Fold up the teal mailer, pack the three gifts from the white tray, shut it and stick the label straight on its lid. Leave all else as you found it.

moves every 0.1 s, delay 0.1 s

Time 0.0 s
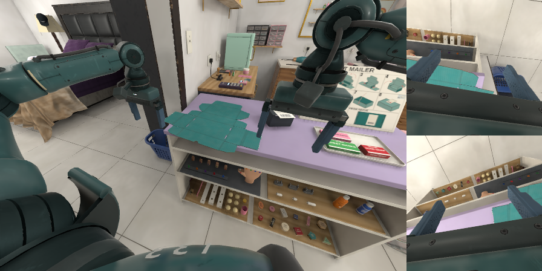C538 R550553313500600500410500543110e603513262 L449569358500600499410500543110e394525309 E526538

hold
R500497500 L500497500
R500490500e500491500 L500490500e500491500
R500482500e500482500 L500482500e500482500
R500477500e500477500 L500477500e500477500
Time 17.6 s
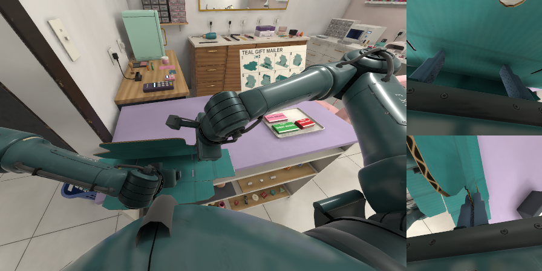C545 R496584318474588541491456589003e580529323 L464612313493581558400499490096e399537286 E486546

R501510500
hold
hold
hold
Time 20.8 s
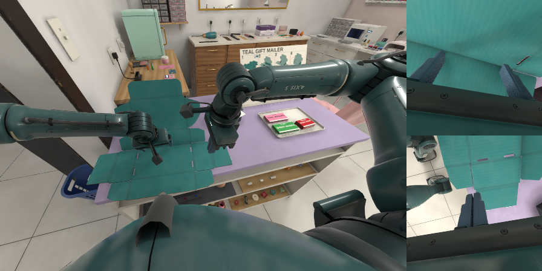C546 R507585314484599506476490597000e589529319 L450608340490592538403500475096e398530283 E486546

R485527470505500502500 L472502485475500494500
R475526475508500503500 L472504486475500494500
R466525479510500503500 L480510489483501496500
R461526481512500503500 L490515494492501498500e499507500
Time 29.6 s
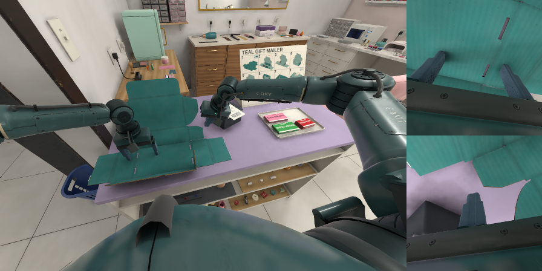C546 R505605370470592525405474482000e586538321 L437614333499600501403499475096e392533279 E486546

hold
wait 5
R499501500
hold
hold
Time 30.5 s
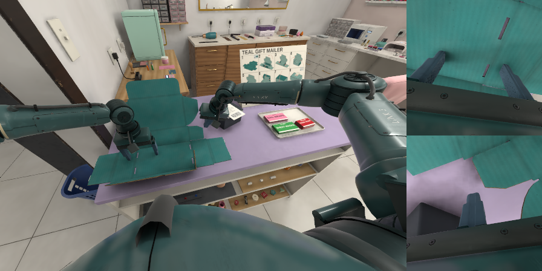C546 R504606371470592527405474482000e584540322 L437614333499600501403499475096e392533279 E486546

hold
R485500497
R474499491
R485494482499499497500
R504490475497499494500
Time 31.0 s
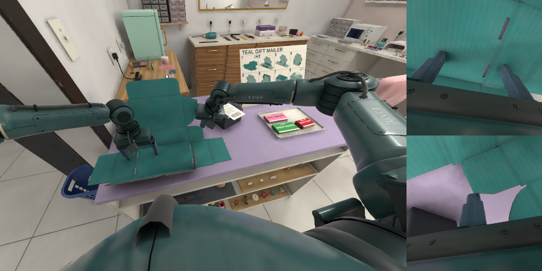C546 R497606368471592526405475482000e580539324 L437614333499600501403499475096e392533279 E486546

R505490468496499493500
R495493464496499494500
R480498463496499494500
R469503464496499495500
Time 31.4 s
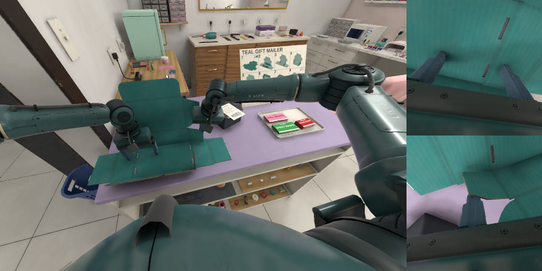C546 R498602356478595522403482482000e580536323 L437614333499600501403499475096e392533279 E486546

R468508473496499497500e468498508
R471510483495499498500
R472511495
R471511504
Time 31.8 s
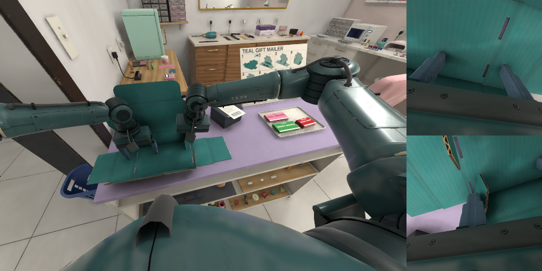C546 R486602344483597516403486481000e567533327 L437612333499600501403499475096e392532279 E486546

R476512511
R482511515
R490507511
hold
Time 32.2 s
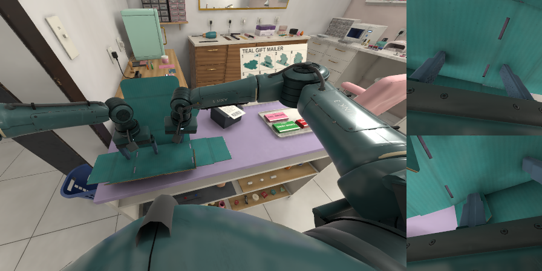C546 R476607348484597515403486481000e556537328 L437612333499600501403499475096e392532279 E486546

hold
R500496502499500500500
R501475503496500499500
R503455504494499499540
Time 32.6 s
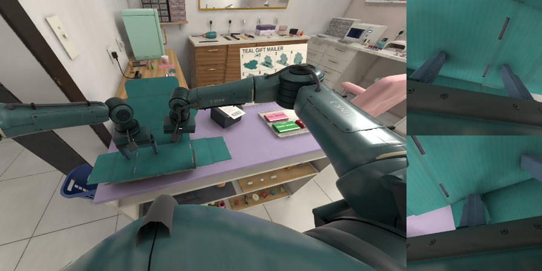C546 R475607349483598515403486481000e556537328 L437612333499600501403499475096e392532279 E486546

R505455501493499498540
R508468495494499497540
R515484482495499494540
R522497472496499491540 L500505499499500499460
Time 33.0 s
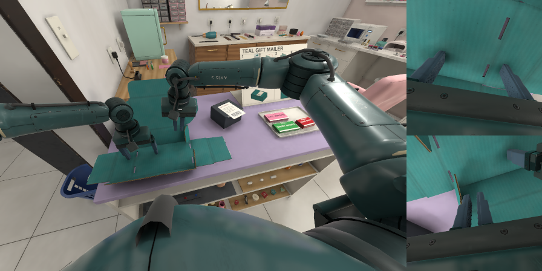C546 R478589348486599505403488481020e558529327 L437612333499600501403499475096e392532279 E486546

R523507471497500490540 L502484500499502499460
R519514475497500491500 L503460500500504499460
R511525484 L500449497502504499460e493474490
R505538493 L495458490502504500460
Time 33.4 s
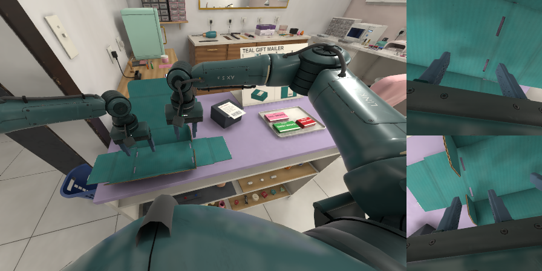C546 R487592336499600500402499481056e560529327 L438601332500600500402500479071e390526277 E486546

R501546498 L488470480503502501460
R499545499 L483479470505500501460
R499533499 L478483461508500501460
R500521500 L477488455508500502460
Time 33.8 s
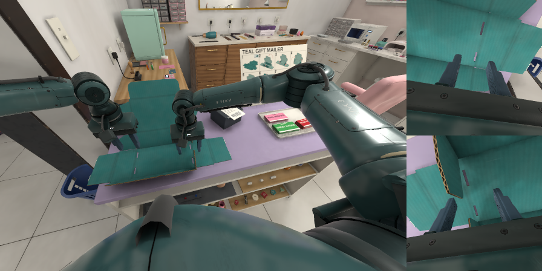C546 R487612335500600500402500481064e559539327 L433590322499600507402500481035e380521262 E486546

R500510500 L483499452506500501500e475501453
L490511451503500501500
L495521450502500501500
L499524451502500501500
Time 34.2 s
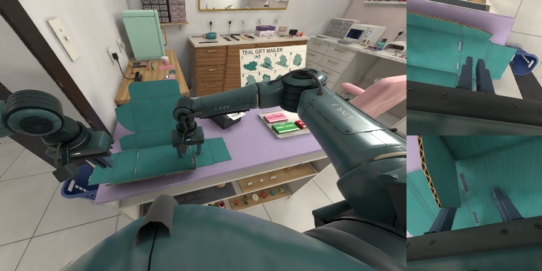C546 R487614335500600500402500481065e559540328 L426591301497599516402500481000e370525244 E486546

L501516469
hold
L500501500
hold
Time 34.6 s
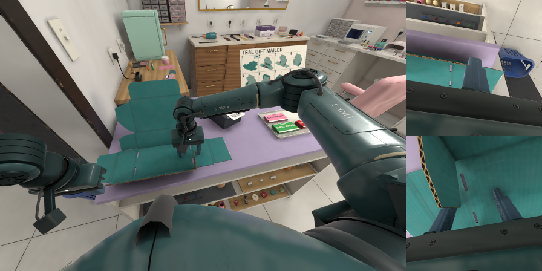C546 R487614335500600500402500481065e559540328 L427596290496598518402500481000e368528238 E486546

L500504502500500500500
L500521508505499500500
L501537513509499501500
L500531515511499502500e501512510
